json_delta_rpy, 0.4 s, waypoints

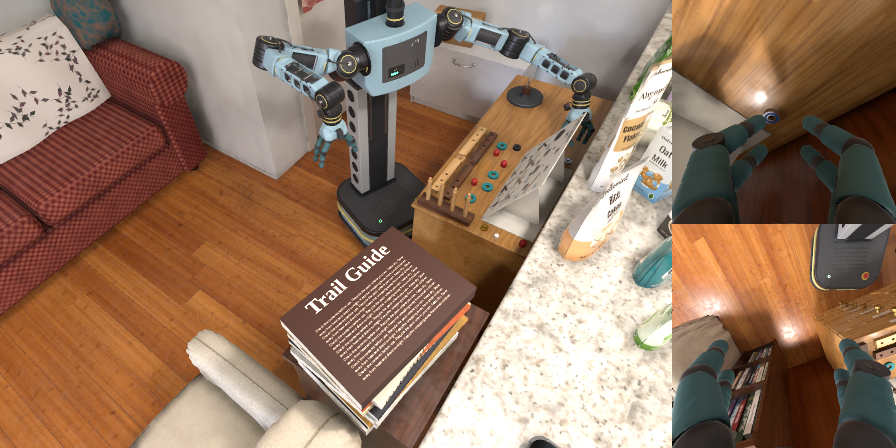R 323 -426 991, 0 0 -100, 0 100 0, 112, tips 19 -66 131, 19 66 131, -19 66 131, -19 -66 131. L 582 496 763, 32 -13 -94, 34 94 -1, 37, tips 18 27 131, 19 -27 131, -19 -27 131, -19 27 131. Base. Camera 1314 -928 1972, -58 27 -77, 51 86 -8

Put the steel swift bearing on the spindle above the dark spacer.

{"right": {"position": {"x": -0.4, "y": -0.4, "z": -0.1}, "rotation": {"roll": 0.1, "pitch": -0.1, "yaw": 0.0}}, "left": {"position": {"x": 30.1, "y": -32.4, "z": -8.7}, "rotation": {"roll": 0.5, "pitch": -0.5, "yaw": 0.2}, "thumb": {"thumb_x": 0.0, "thumb_y": 0.4, "thumb_z": 0.0}, "index": {"index_x": 0.0, "index_y": -0.3, "index_z": 0.0}, "middle": {"middle_x": 0.0, "middle_y": -0.4, "middle_z": 0.0}, "ring": {"ring_x": 0.0, "ring_y": 0.3, "ring_z": 0.0}}, "base": {"forward": -0.1, "left": 0.0, "turn_left": 0.0}}
